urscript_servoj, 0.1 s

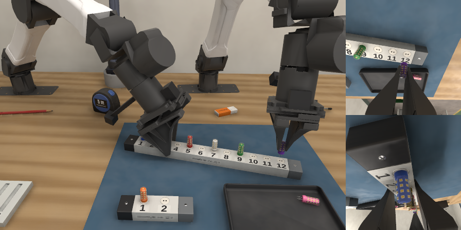R joints 52 50 61 34 77 -18, 399 167 819, 17 58 -80, -96 28 0, 35. L joints -12 24 88 53 84 -28, 458 383 863, 28 -6 -96, 29 96 3, 11. Camera 848 171 1154, -87 1 -50, 2 100 0
servoj([0.8989, 0.8718, 1.0689, 0.5913, 1.3420, -0.3156]) # right
rq_move(137) # right
servoj([-0.2021, 0.4244, 1.5278, 0.9195, 1.4581, -0.4894]) # left
rq_move(219) # left

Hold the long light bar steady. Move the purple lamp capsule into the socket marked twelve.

rq_move(173) # right
servoj([-0.2123, 0.4348, 1.5205, 0.9275, 1.4568, -0.4985]) # left
rq_move(230) # left
